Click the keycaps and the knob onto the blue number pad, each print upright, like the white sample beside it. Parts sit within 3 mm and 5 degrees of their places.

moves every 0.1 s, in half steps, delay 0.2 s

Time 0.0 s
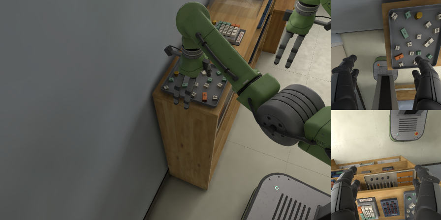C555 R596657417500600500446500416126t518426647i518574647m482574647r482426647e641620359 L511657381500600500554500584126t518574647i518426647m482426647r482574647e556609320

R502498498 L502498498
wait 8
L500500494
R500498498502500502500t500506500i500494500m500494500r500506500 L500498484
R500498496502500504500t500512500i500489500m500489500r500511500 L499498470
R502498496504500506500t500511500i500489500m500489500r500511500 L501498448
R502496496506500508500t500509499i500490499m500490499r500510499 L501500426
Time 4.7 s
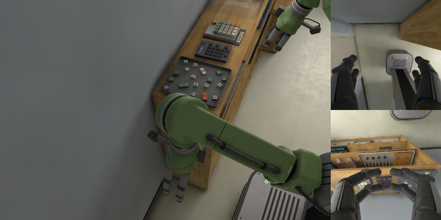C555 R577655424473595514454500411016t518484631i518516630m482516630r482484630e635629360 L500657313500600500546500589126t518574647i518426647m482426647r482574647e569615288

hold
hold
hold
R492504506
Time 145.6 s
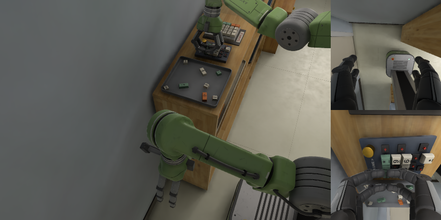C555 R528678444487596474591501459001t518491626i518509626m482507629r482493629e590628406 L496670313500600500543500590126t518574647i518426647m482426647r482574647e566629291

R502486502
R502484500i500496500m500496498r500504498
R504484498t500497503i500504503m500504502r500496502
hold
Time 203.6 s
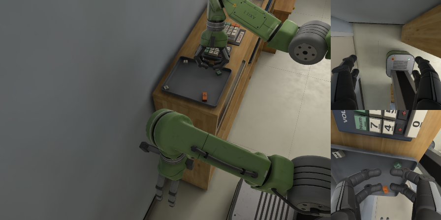C555 R530675416493595470597500477016t518484630i518516631m482516630r482484630e596630393 L496671314500600500543500590126t518574647i518426647m482426647r482574647e566630291

R476500406500486500500
R476510412500486500500
R481522422498488500500
R487520448498492502500
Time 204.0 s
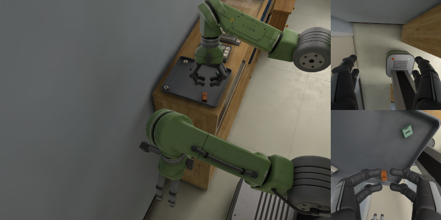C555 R524676394497595470599500488016t518484630i518516631m482516630r482484630e596632386 L496671314500600500543500590126t518574647i518426647m482426647r482574647e566630291

R493512470498496502500
R498506486
R502502494500498500500
hold
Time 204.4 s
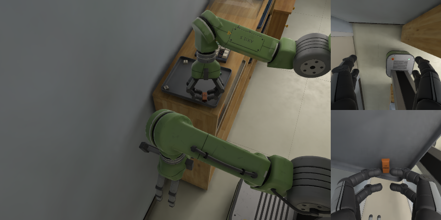C555 R522679386498595469600500492016t518484630i518516631m482516630r482484630e596634384 L496671314500600500543500590126t518574647i518426647m482426647r482574647e566630291

R502498500
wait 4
R502508500
R502518498
R502516498
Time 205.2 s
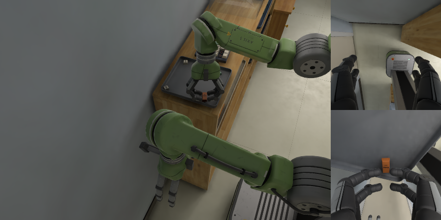C555 R522680386498595469600500493016t518484630i518516631m482516630r482484630e596634384 L496671314500600500543500590126t518574647i518426647m482426647r482574647e566630291

R502508498
R502502500
hold
R502500500
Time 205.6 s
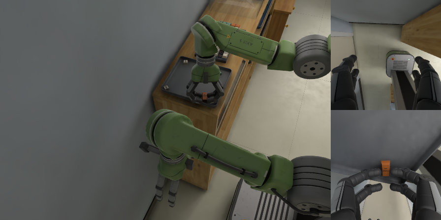C555 R522683386498595469600500493016t518484630i518516631m482516630r482484630e596635383 L496671314500600500543500590126t518574647i518426647m482426647r482574647e566630291

hold
Rt500504500i500497500m500497500r500503500
Rt500506500i500495500m500495500r500505500
Ri500495500
Rt500499500i500499500m500495500r500505500
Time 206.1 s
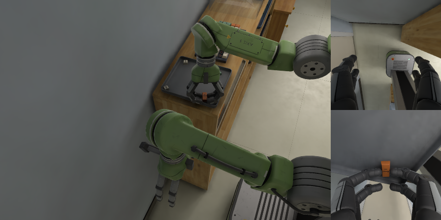C555 R522683386498595469600500493012t518487631i518515631m482514631r482486631e596635383 L496671314500600500543500590126t518574647i518426647m482426647r482574647e566630291

Ri500499499m500495500r500505500
Rm500495500r500505500
Rm500495500r500505500
Rt500502499i500497499m500499499r500501499
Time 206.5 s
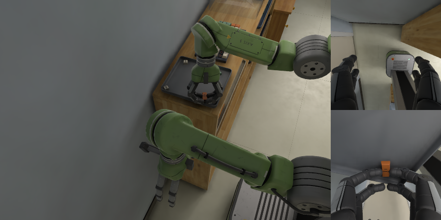C555 R522683386498595469600500493012t518486631i518514631m482508631r482492631e596635383 L496671314500600500543500590126t518574647i518426647m482426647r482574647e566630291

Rt500503499i500496498m500499498r500501498
R502496500t500504499i500495498m500498498r500502498
R502492500
hold
hold
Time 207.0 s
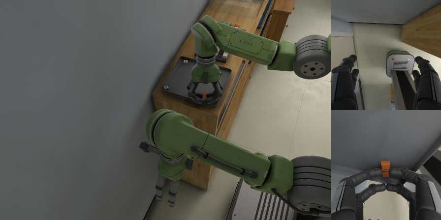C555 R522683386498595469600500493012t518486631i518514631m482507630r482493630e596635383 L496671314500600500543500590126t518574647i518426647m482426647r482574647e566630291

hold
R506490510500512502500
R510482526500524502500
R517472546500542500500
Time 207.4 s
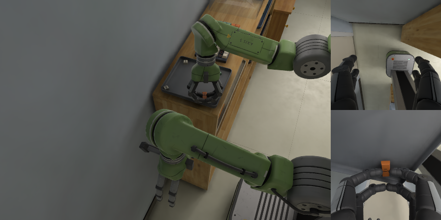C555 R522682386498595469600500493011t518487631i518514631m482507630r482493630e596635383 L496671314500600500543500590126t518574647i518426647m482426647r482574647e566630291

R523466564500556500500
R527468575500566500500
R530478581500570500500t500503498i500494497m500497499r500503499
R530490583500572500500
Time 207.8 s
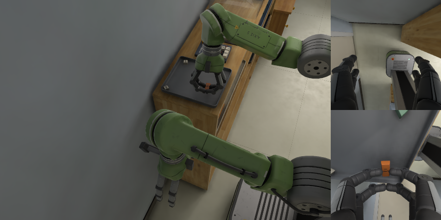C555 R524677395489595471594501465011t518487631i518514631m482507630r482493630e601635384 L496671314500600500543500590126t518574647i518426647m482426647r482574647e566630291

R530496583500570502500
R530500583500570500500
R532500583500570500500
R534500583502570500500
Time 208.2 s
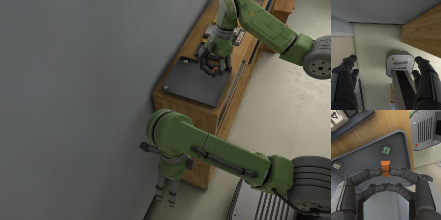C555 R530674413475595480564501423011t518487631i518514631m482506630r482494630e607638385 L496671314500600500543500590126t518574647i518426647m482426647r482574647e566630291

R536498585502572500500
R536498585502572500500
R536500583502570500500
R533500577502564500500
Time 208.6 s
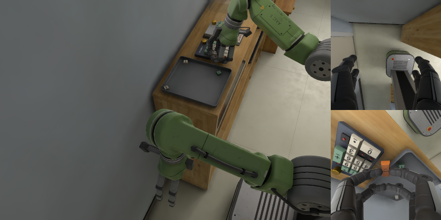C555 R536674431468595495517501402011t518486631i518514631m482506630r482494630e610640385 L496671314500600500543500590126t518574647i518426647m482426647r482574647e566630291

R531498567502558500500
R523496548502542500500
R515496530502524500500
R508498514500512500500
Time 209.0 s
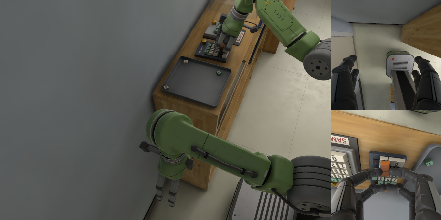C555 R543674448469595511471501404011t518486631i518514631m482506630r482494630e610642387 L496671314500600500543500590126t518574647i518426647m482426647r482574647e566630291

hold
hold
hold
hold
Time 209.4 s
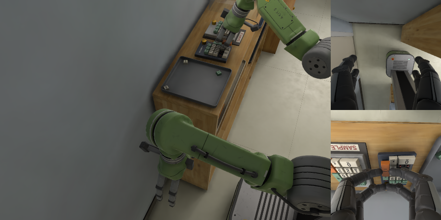C555 R545674453471594514459501409011t518486631i518514631m482506630r482494630e610642388 L496671314500600500543500590126t518574647i518426647m482426647r482574647e566630291

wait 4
R502506502
R502512502502500500500
R502514502
R502510500
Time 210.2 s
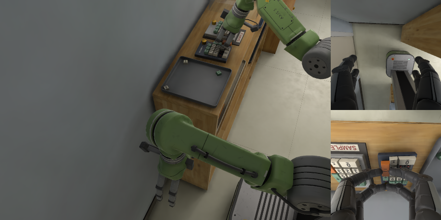C555 R545675453471595514460501409011t518486631i518514631m482506630r482494630e610642388 L496671314500600500543500590126t518574647i518426647m482426647r482574647e566630291

R502506498
R502504498
hold
hold
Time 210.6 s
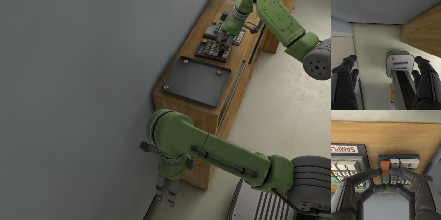C555 R545677453471594515460502409011t518486631i518514631m482506630r482494630e610642388 L496671314500600500543500590126t518574647i518426647m482426647r482574647e566630291

Rt500502499i500497499m500499499r500501499
Rt500501500i500500501m500499500r500501500
Rt500499500i500501500m500501500r500499500
Rt500498500i500502500m500502500r500498500
Rt500497500i500503500m500503500r500497500
